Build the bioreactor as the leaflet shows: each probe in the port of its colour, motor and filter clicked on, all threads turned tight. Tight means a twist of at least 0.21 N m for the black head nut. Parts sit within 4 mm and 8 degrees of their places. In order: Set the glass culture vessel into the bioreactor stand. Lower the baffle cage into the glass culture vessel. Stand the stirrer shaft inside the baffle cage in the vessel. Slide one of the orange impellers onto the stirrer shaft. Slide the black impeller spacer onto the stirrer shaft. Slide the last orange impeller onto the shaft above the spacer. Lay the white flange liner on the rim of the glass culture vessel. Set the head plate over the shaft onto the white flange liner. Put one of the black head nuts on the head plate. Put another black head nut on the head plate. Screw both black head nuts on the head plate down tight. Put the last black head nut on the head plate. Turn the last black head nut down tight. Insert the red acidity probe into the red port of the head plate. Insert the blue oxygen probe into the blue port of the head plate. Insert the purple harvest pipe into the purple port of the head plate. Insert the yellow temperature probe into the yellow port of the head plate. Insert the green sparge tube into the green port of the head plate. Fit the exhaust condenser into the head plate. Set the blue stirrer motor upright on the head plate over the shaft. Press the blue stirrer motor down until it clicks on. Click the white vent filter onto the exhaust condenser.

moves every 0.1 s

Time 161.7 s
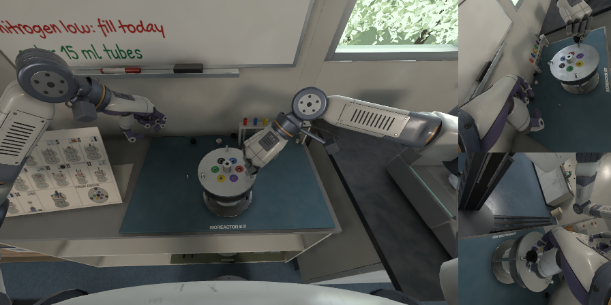C550 R518605323483597520424500435012t516529624i516566625m506544563r490542556l478542551e615559297 L446585337500600500424500435017t517476606i517431607m506456574r490460566l479461560e376583278 E500550

R500505501
R500508502500500501500
R500510501
R500512500e499502500
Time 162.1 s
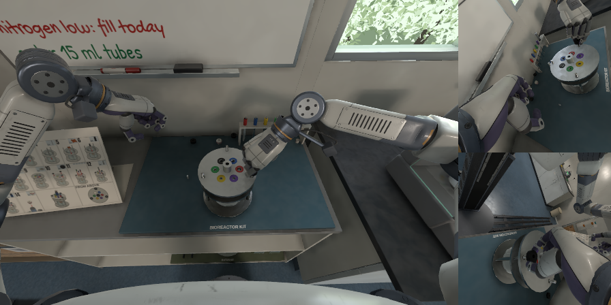C551 R518608323482596519424499435012t516529624i516566625m506544563r490542556l478542551e615560297 L446585337500600500424500435017t517476606i517431607m506456574r490460566l479461560e376583278 E500550

R500512500
R500509500
hold
hold
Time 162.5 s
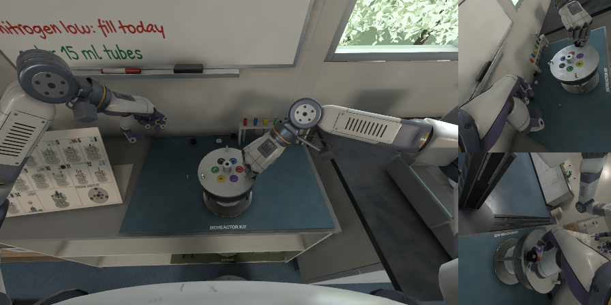C551 R518611323482596520424499435013t516528624i515567626m506544563r490542556l478542551e615561297 L446585337500600500424500435017t517476606i517431607m506456574r490460566l479461560e376583277 E500550

hold
Rt501511497i501489497
Rt501500500i500499500
Rt500498500i500502500
Rt500496500i501504500
Rt500491500i501509500m500499503r500499502l500499501
Rt500491500i500508500m500500506r500499506l501498505
Rt499494500i499504500m500500506r500499505l500499504
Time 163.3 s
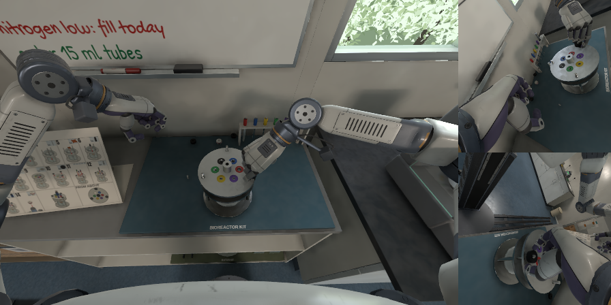C551 R518611323482596520424499435022t516521624i516573626m506544565r490541557l478541551e615561297 L446585337500600500424500435017t517476606i517431607m506456574r490460566l479461560e376583277 E500550

Rt499498500m500500506l501498504
Rm500499505r500500502l500499504
Rl500499504
Rt500501500m500500502r500500502
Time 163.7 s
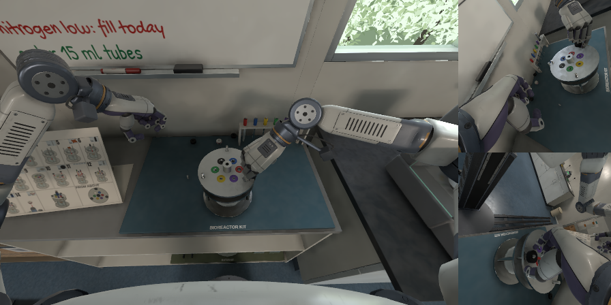C551 R518611323482596520424499435027t515518624i515575626m506543573r490541562l478539558e615561297 L446585337500600500424500435017t517476606i517431607m506456574r490460566l479461560e376583277 E500550

Rr500500502
Rl501500501
Rm500500501r500500502
Lt501502504i499496506
Rr500500502 Lt501511513i498485515
Lt502524517i498472516
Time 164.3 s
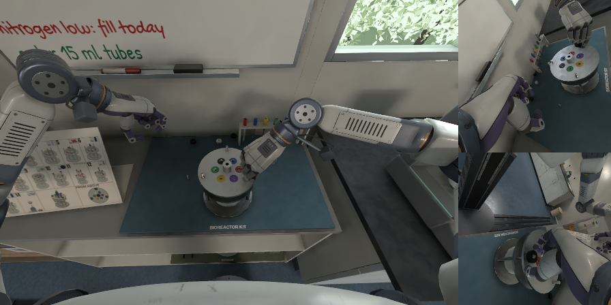C551 R518611323482596520424499435026t515518624i515575626m506543574r490541565l479539560e615561297 L446585337500600500424500435020t517477609i516428612m506456574r490460566l479461560e376583277 E500550

Lt498530512i500470508
Lt498525504i501481501
hold
Lt499505499i500497500
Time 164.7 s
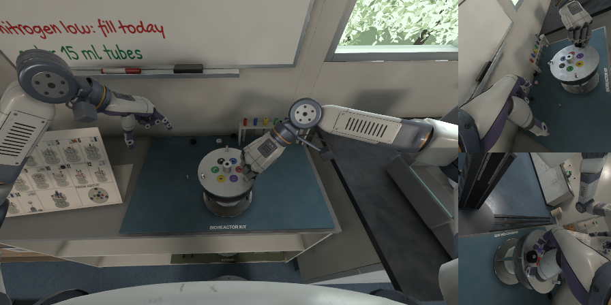C551 R518611323482596520424499435026t515518624i515575626m506543574r490541566l479539560e615561297 L446585337500600500424500435071t516511623i516395624m506456574r490460566l479461560e376583277 E500550

hold
hold
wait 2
L501498508500498500500t499490501i499506502
L503499517500495500500t499484501i499512502
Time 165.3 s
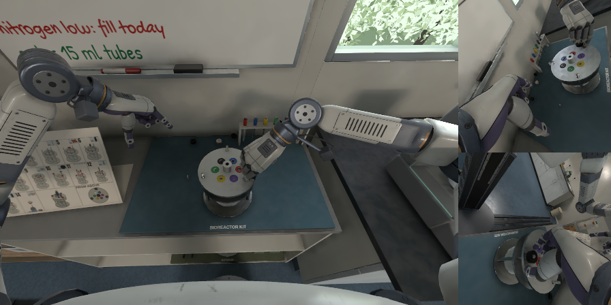C550 R518611323482596520424499435026t515518624i515575626m506543574r490541566l479539560e615561297 L446585338500600500425500434065t515506624i515397625m506456574r490460566l479461560e376583278 E500550

L505513530500492500500t500485501
L506530538500489501500t500488500i500512500
L506542542500488500500t500487500i500510500
L506543543500488500500t500487500i501510500
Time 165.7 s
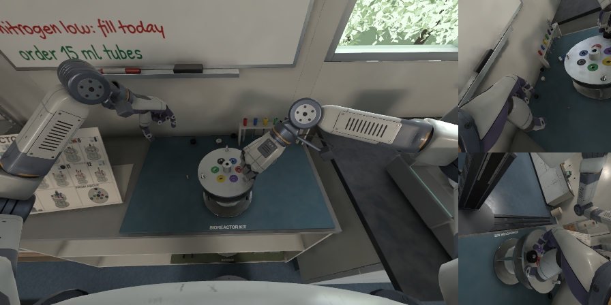C551 R518611323482596520424499435026t515518624i515575626m506543574r490541566l479539560e615561296 L448594350500600500433500425043t515491624i515411626m506456574r490460566l479461560e382587283 E500550

L505544543501488500500t500494500i500511500
L506544543501488500500t500497500i500510500
L506545543501488500500t500498500i500504500
L506544543501488500500i500503500
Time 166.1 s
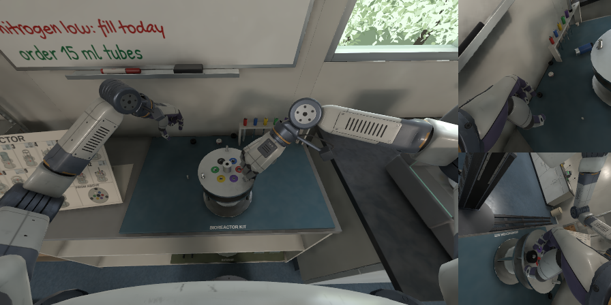C551 R518611323482596520424499435026t515518624i515575626m506543574r490541566l479539560e615561297 L450612369500600499447500415029t515483625i515423626m506456574r490460566l479461560e390593287 E500550

L506544544501488501500t500500499i500503500
L506544544501488500500t501493499i501511498m500500499r500500498l500500499
L506544544501488500500t500496499i500505499m500501500r500500499l501500500
L506544543501487500500t500500501i500498500m500500501r500500501
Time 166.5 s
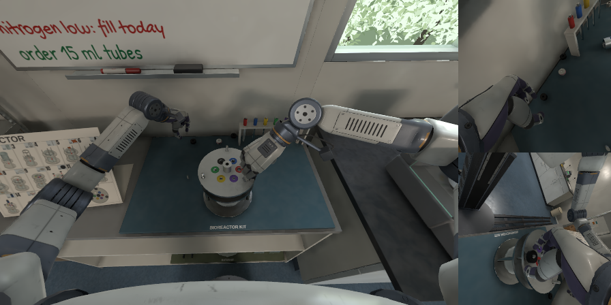C551 R518611323482596520424499435026t515518624i515575626m506543574r490541566l479539560e615561297 L453629385500600499461500408020t515479624i515430625m506457574r490460565l479461559e401598293 E500550

L506544543501488501500m500500501r500500501l500500501
L506543542501488500500
L504539532501491500500
L503531520501494500500
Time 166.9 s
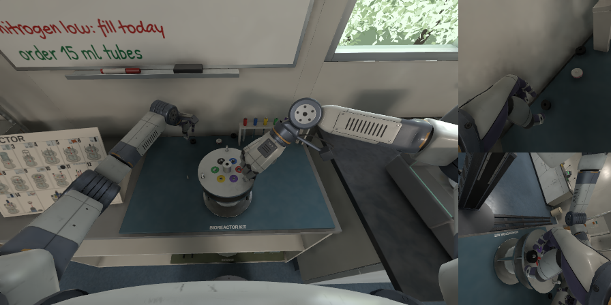C551 R518611323482596520424499435026t515518624i515575626m506543574r490541566l479539560e615561296 L455645399500600499474499403026t515482625i515425625m506457574r490460566l478461560e414600300 E500550

L501520509
hold
hold
hold
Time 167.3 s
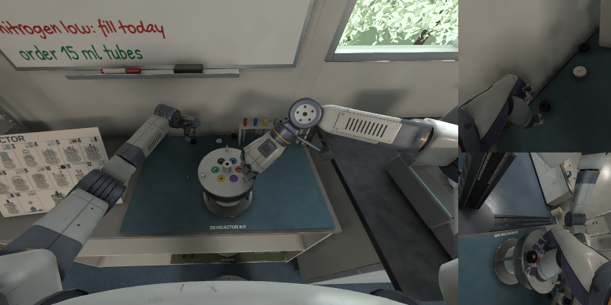C551 R518611323482596520424499435026t515518624i515575626m506543574r490541566l479539560e615561297 L455648401500600500475500403026t515482625i515425625m506457574r490460566l478461560e418601301 E500550

hold
L501508500
L501517500
L501523500
L500521501
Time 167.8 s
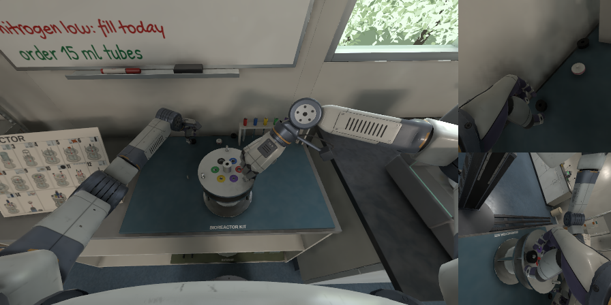C550 R518611323482596520424499435026t515518624i515575626m506543574r490541566l479539560e615561297 L455652400500600500475500403026t515482625i515425625m506457574r490460566l478461560e419602300 E500550

L500514500
hold
hold
Lt500493500i500505500
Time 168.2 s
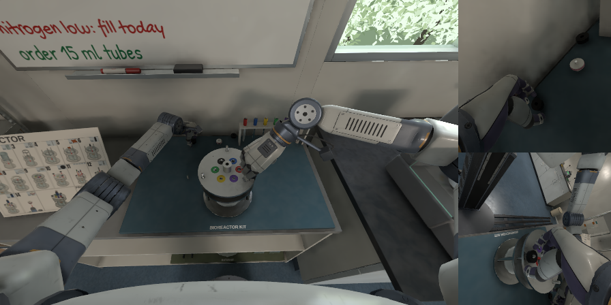C551 R518611323482596520424499435026t515518624i515575626m506543574r490541566l479539560e615561297 L455657400500600500475500403026t515482625i515425625m506457574r490460566l478461560e420603300 E500550

hold
Lt500493500i500505500
Lt500494500i500505500
Lt500495500i500505500
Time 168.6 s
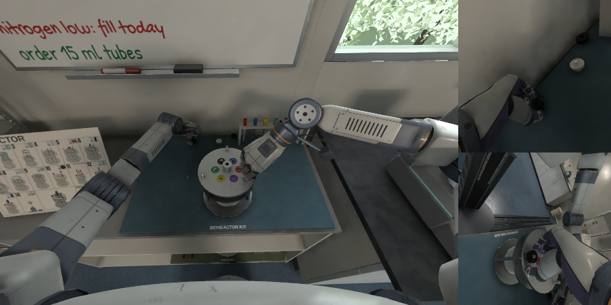C551 R518611323482596520424499435026t515518624i515575626m506543574r490541566l479539560e615561297 L455657400500600500475500403016t515474625i515430625m506457574r490460566l478461560e420603300 E500550

Lt500494500i500505500
Lt501492498i501507498m500500499r500500499l500500499
Lt501484495i502515496m500500497r500500497l501500497
Lt502478492i503522493
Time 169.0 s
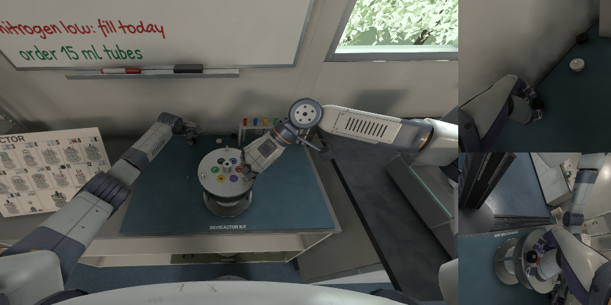C551 R518611323482596520424499435026t515518624i515575626m506543574r490541566l479539560e615561297 L455657400500600500475500403013t515472625i515431626m506457574r490460566l478461559e420603300 E500550

Li503521493m500500497r500500497l501499497
Lt501479493i503522493m500500497r500500497l501499497
Lm500500497r500500497
Li503523493m500500497r500500497l500500498
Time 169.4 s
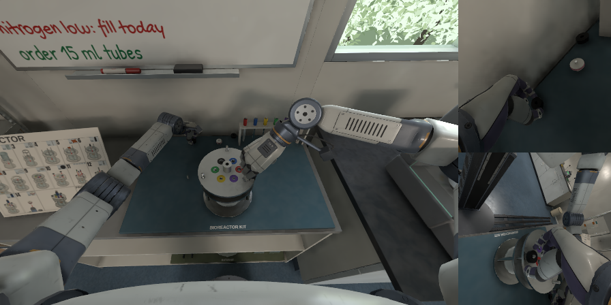C551 R518611323482596520424499435026t515518624i515575626m506543574r490541566l479539560e615561297 L455657400500600500475500403011t516470624i516432625m506456569r490460561l479460555e420603300 E500550

Lm500500497r500500497l500500498
L500497500
L500493500m500500497r500499498l500499498
L501483499500502500500
